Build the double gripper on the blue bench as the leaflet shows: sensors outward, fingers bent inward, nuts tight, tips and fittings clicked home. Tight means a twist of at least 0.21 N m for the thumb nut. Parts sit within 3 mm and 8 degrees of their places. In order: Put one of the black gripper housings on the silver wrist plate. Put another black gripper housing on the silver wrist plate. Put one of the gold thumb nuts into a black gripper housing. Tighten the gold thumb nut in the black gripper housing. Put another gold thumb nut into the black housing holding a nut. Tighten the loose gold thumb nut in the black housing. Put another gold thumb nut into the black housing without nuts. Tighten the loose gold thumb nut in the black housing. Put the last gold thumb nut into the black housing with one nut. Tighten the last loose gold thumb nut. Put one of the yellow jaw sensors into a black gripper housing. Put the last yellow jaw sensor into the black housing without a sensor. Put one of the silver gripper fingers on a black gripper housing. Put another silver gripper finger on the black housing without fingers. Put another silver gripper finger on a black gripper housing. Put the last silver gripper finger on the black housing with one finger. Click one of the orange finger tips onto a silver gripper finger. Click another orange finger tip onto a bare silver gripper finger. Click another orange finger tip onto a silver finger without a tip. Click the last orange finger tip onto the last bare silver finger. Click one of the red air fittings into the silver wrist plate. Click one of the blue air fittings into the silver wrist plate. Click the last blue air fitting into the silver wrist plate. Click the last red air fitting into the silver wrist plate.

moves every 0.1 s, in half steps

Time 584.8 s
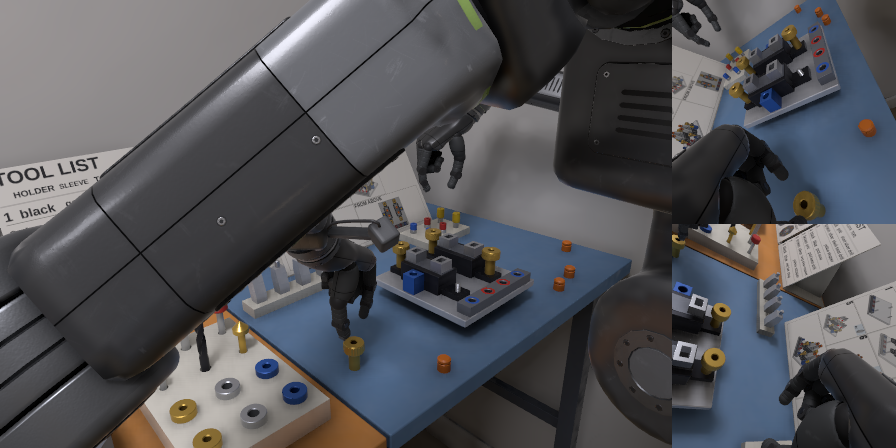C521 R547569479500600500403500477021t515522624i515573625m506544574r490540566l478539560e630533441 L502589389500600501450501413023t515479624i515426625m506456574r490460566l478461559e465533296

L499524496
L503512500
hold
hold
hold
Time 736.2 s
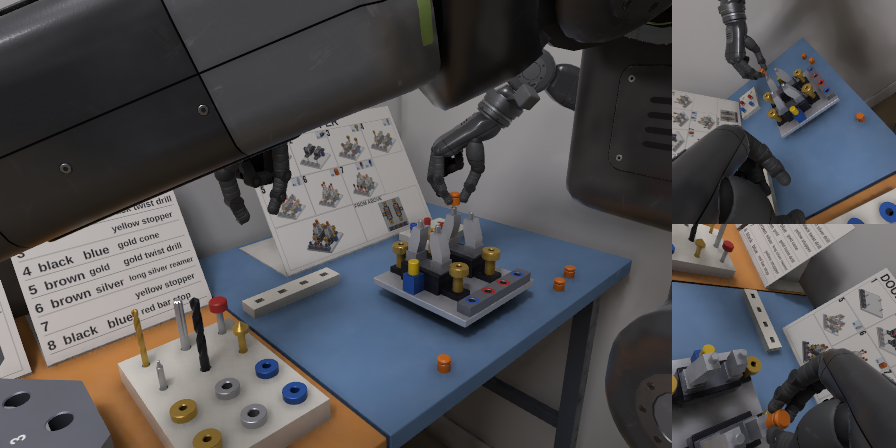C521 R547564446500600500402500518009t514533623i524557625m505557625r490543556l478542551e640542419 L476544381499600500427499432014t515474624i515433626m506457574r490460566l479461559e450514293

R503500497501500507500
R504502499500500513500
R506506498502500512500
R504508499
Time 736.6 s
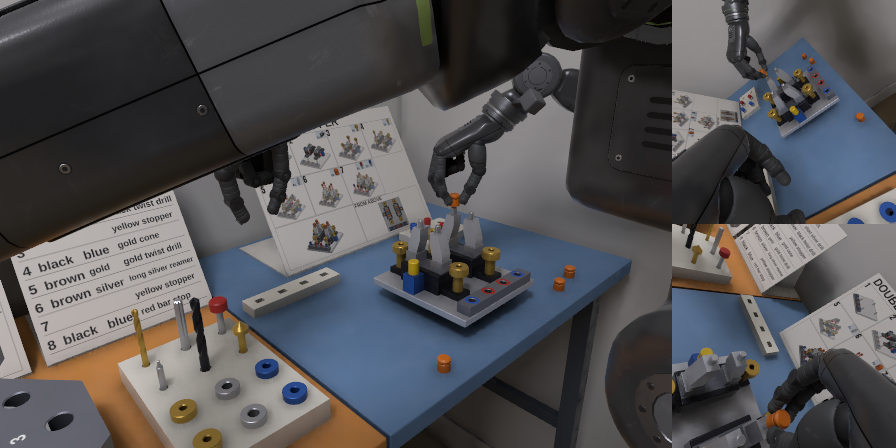C521 R548565446495600501402495518009t514533623i524557625m505557625r490543556l478542551e643543417 L476544381499600500427500432014t515474624i515433626m506457574r490460566l479461559e450514293

R502512499
R501512502
R502512499
R502514499
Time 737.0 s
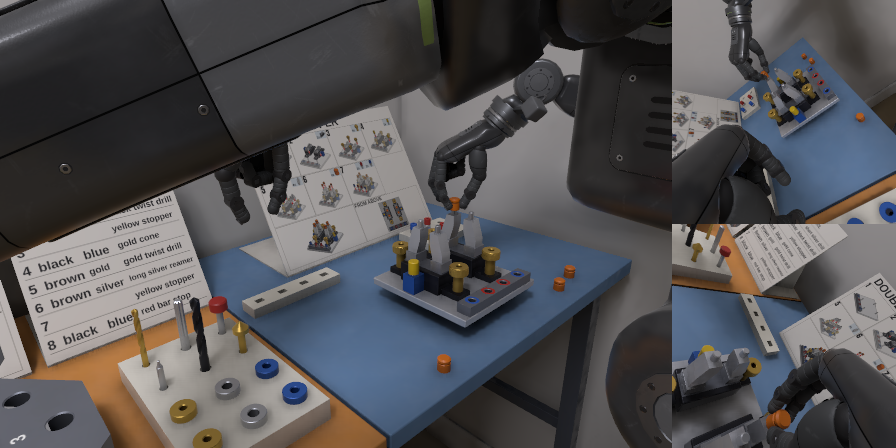C521 R547567446494600501402494518009t514533623i524557625m505557625r490543556l478542551e643544416 L476544381499600500427500432014t515474624i515433626m506457574r490460566l479461559e450514293

R503516500
R503518500
R503520500
R503522500
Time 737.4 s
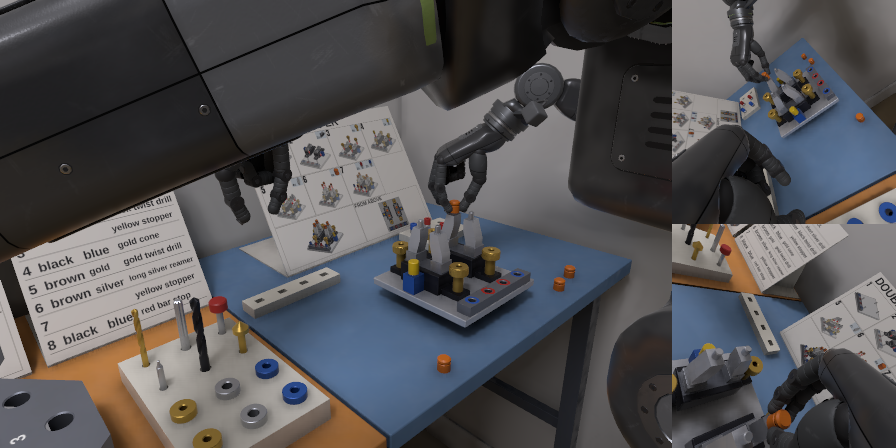C521 R547569446493600502402493518009t514533623i524557625m505557625r490543556l478542551e644544416 L476544381499600500427500432014t515474624i515433626m506457574r490460566l479461559e450514293

hold
R504514499
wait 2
R503514500
R503512500
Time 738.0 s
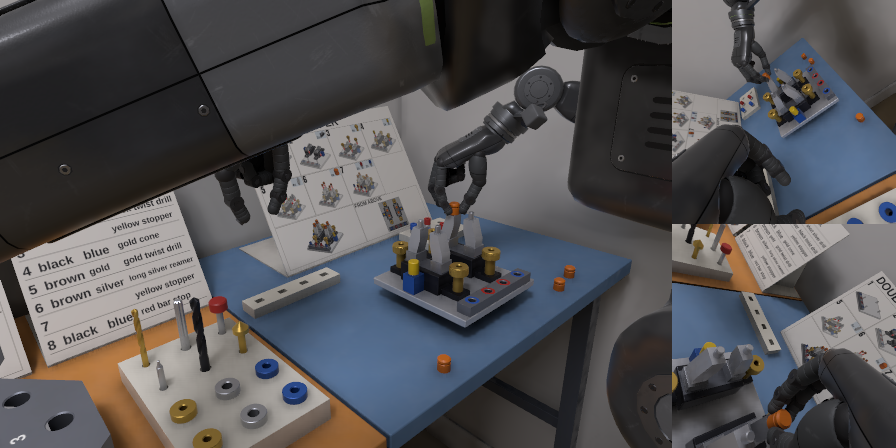C521 R547569446493600502402493518008t514533623i524556625m505557625r490543556l478542551e644545415 L476544381499600500427500432014t515474624i515433626m506457574r490460566l479461559e450514293

R503506500
R503504500t501510497i499495498m500495498
Rt499500500i500499500m500499500
Rt500499500i500501500m500501500
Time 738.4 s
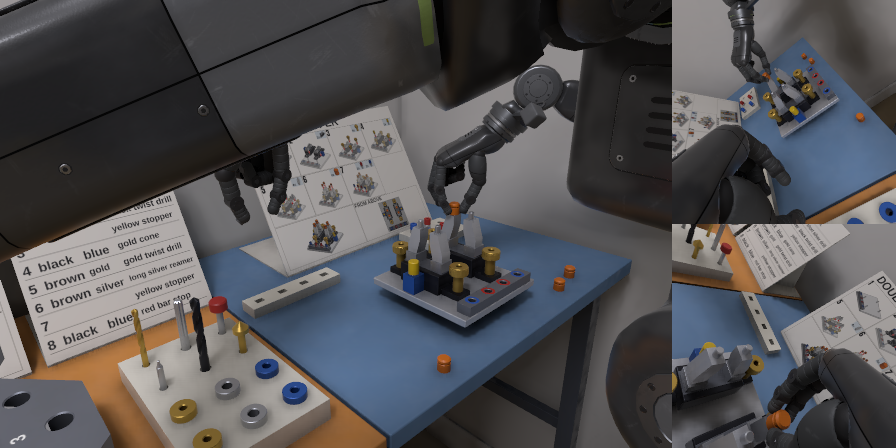C521 R547569446494600502402494518011t514531624i524557625m505557625r490543556l478542551e644544416 L476544381499600500427500432014t515474624i515433626m506457574r490460566l479461559e450514293

Rt500499500i500501500m500502500
Rt500499500i500502500m500502500
Rt500498500i500503500m500503500
Rt500497500i500503500m500503500
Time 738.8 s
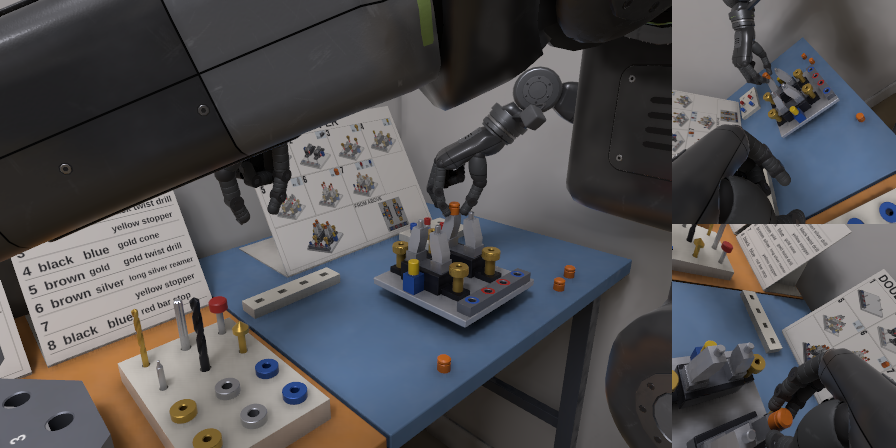C521 R547570446494600501402494518016t513530624i524560625m505560625r490543556l478542551e644545415 L476544381499600500427500432014t515474624i515433626m506457574r490460566l479461559e450514293

Rt500497500
Ri500502500m500502500r500499501l500500501
Rt501501500i500503500m500503500r500497503l501498503
Rr500498506l500499503
Rt501501501m501502500r500499506l501498505
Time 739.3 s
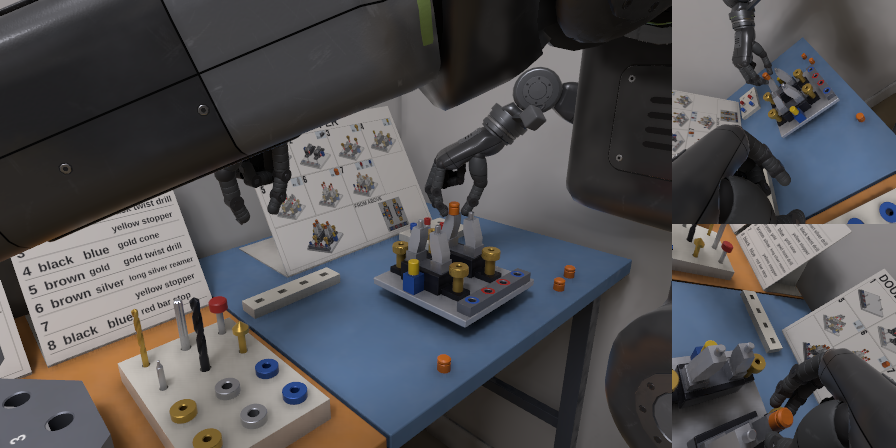C521 R547570446494600501402494518021t514529624i524564625m506564625r490540561l478540554e644545415 L476544381499600500427500432014t515474624i515433626m506457574r490460566l479461559e450514293

Rr500500503l500500503
Ri499500500r500500502l500500503
Rr500500502l500500502
R502496499t501498500i500503500m500503500
R502480499r500500502
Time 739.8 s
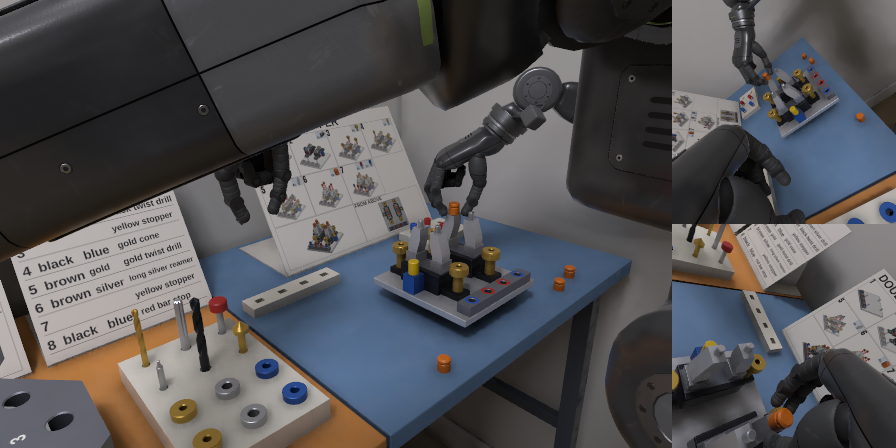C521 R547570446494600501402494518022t515528625i524565625m506565625r490540564l478540558e644545415 L476544381499600500427499432014t515474624i515433626m506457574r490460566l479461559e450514293

R502460496l501500501
R499444483500498500500t500499500
R492444462499494498500r500500501
R481462427499488498500
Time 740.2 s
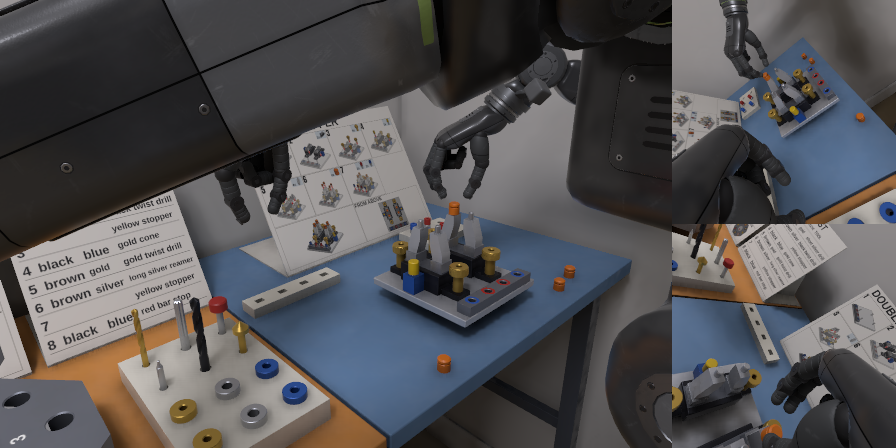C521 R546560441495600501401494516026t515527625i524567625m506568625r490540566l479540559e642542418 L476544381499600500427499432014t515474624i515433626m506457574r490460566l479461559e450514293

R473486395497482497500l500499500
R468510373499478496500
R468528368499478496500
R468546371500478497500
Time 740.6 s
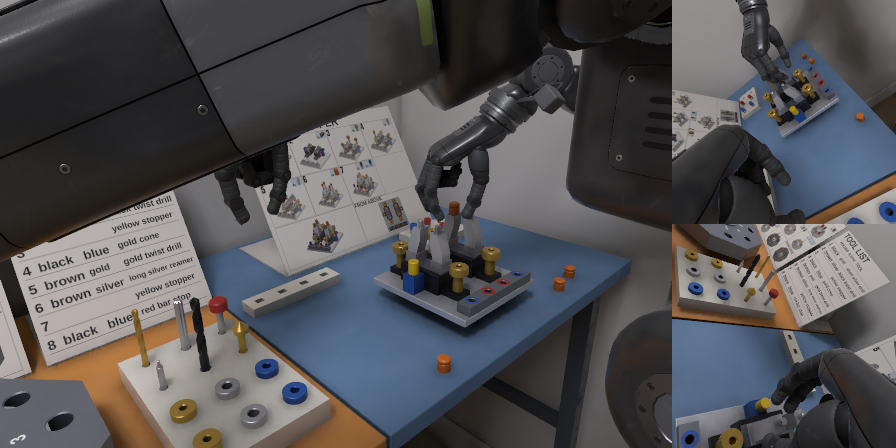C521 R541562420497600500400497503026t515527625i524567625m506568625r490540566l478539559e637546416 L476544381499600500427499432014t515474624i515433626m506457574r490460566l479461559e450514293

R472556378500478497500
R472568385499480498500
R476580393499482498500
R477594407499484498500
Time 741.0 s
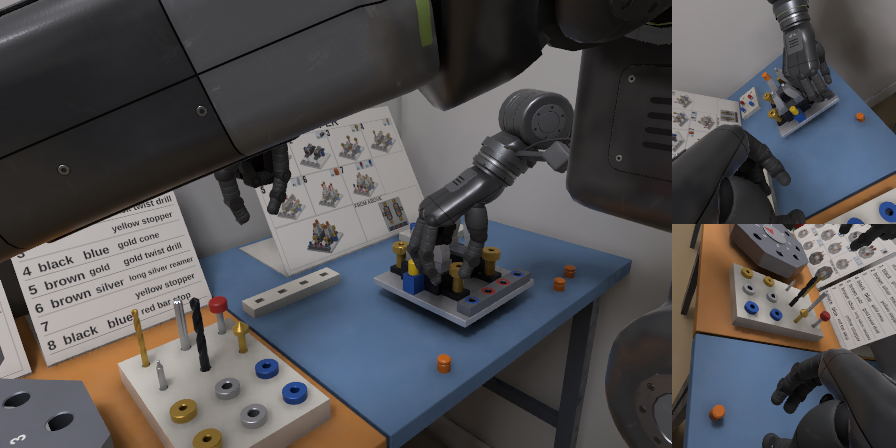C521 R534577395499600499401499488026t515527625i524567625m506568625r490540566l478539559e632554407 L476544381499600500427500432014t515474624i515433626m506457574r490460566l479461559e450514293

R483598426500488497500
R490590454502492499500
R496572477500496500500
R502550493
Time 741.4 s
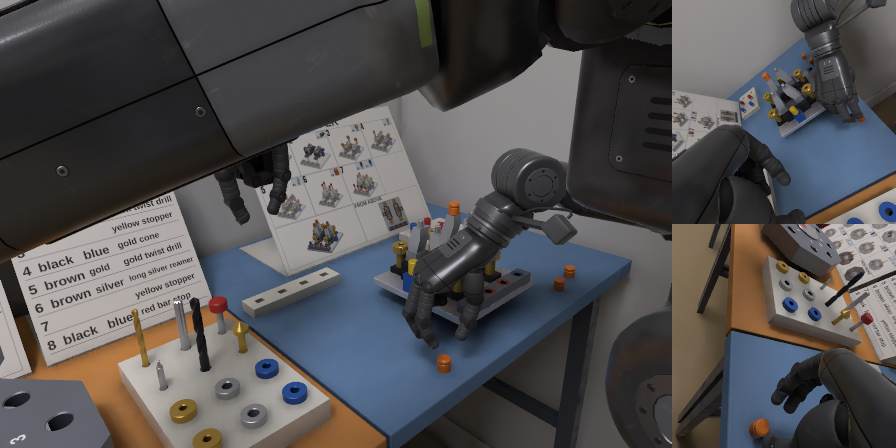C521 R532594387500600500401500483026t515527625i524567625m506568625r490540566l478539559e632559399 L476544381499600500427500432014t515474624i515433626m506457574r490460566l479461559e450514293

R502532499
R503514500
hold
hold
hold
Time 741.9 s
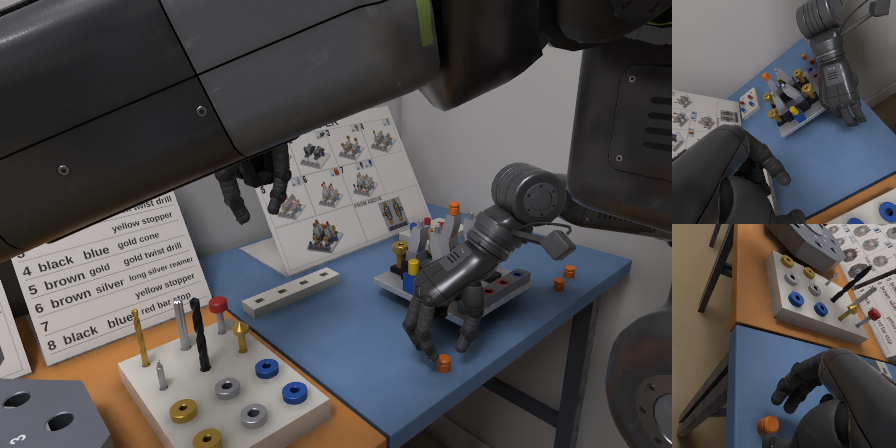C521 R532597386500600500401500483026t515527625i524567625m506568625r490540566l478539559e633560398 L476544381499600500427500432014t515474624i515433626m506457574r490460566l479461559e450514293

R501506502
R501516504
R501524504
R503526503501500502500
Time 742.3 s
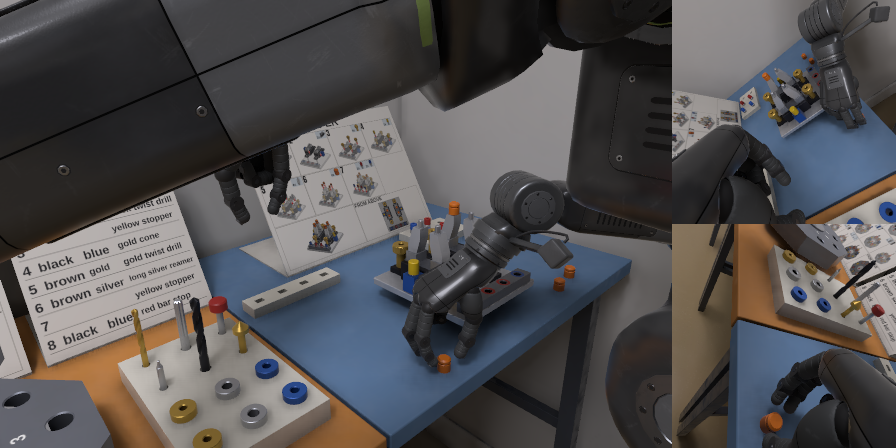C521 R532600387500600499401500483026t515527625i524567625m506568625r490540566l478539559e633560397 L476544381499600500427500432014t515474624i515433626m506457574r490460566l479461559e450514293

R501520502
R503514500
R500506500
hold
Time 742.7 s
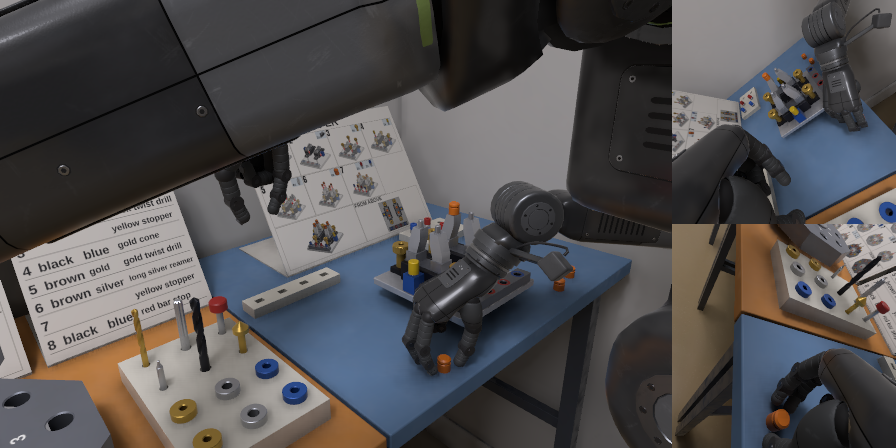C521 R532603387499600500401499483026t515527625i524567625m506568625r490540566l478539559e633560396 L476544381499600500427500432014t515474624i515433626m506457574r490460566l479461559e450514293

hold
Rt500503500i500498500m500498500
Rt500506500i500495500m500495500
hold
Rt500505500i500495500m500495500
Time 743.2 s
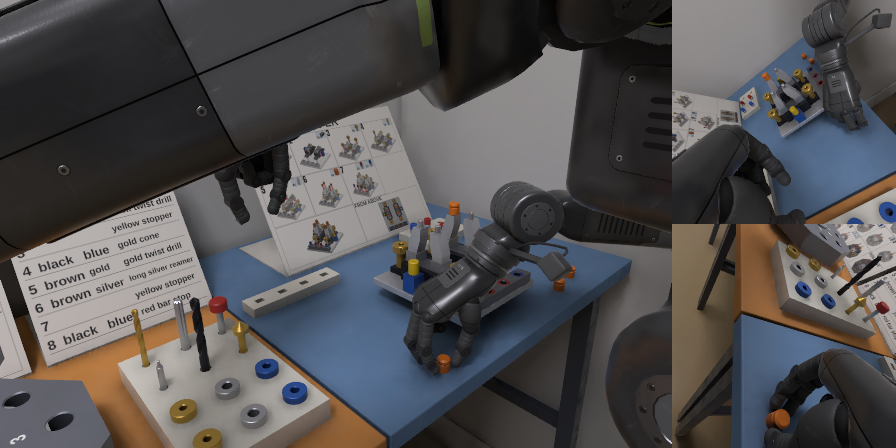C521 R532603387499600500401499483016t515532625i524563625m506563625r490540566l478539559e633560396 L476544381499600500427500432014t515474624i515433626m506457574r490460566l479461559e450514293

Rt500505500i500495500m500495500
Rt500505500i500495500m500495500
Rt500500499m499500500
Rt501509497i499496499m500496498r500500499
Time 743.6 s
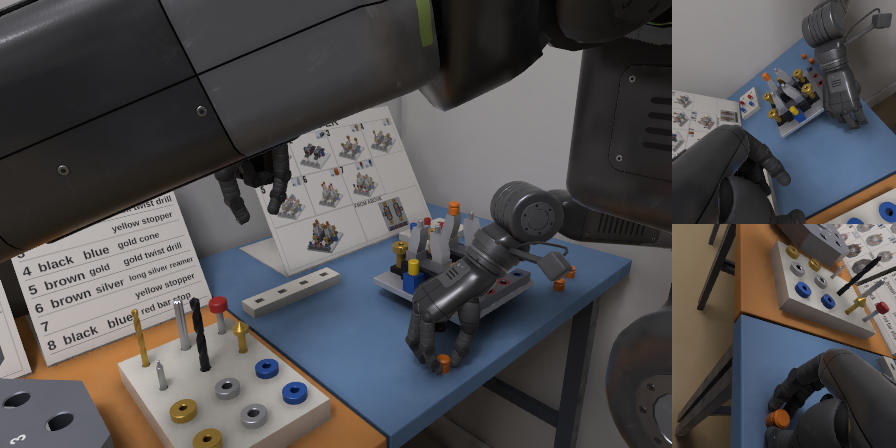C521 R532603387499600500401499483012t515533625i524559626m506561626r490540566l478539559e633560396 L476544381499600500427500432014t515474624i515433626m506457574r490460566l479461559e450514293

Rt502518493i498493497m500493496r500500497l501501498
Rt502521493i498492497m500491496
Rt501516495i498493497m499493497r500500497l501501497
Rr500500497
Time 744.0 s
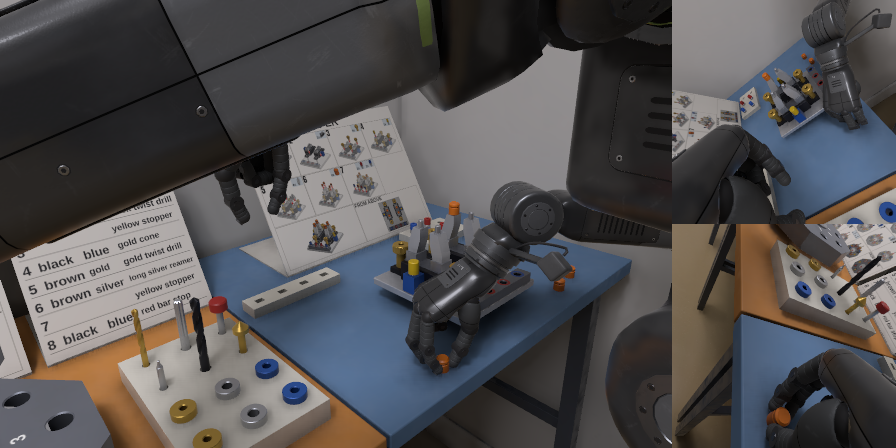C521 R532603387499600500401499483009t515536624i524560625m506560625r490540563l479540556e633560396 L476544381499600500427500432014t515474624i515433626m506457574r490460566l479461559e450514293

R503492500i498492497m500492497l500500498
R503478500t501516494r500500497l500500498
R502458506i499491497l500500498
R502442512t501517494r500501497l500501498
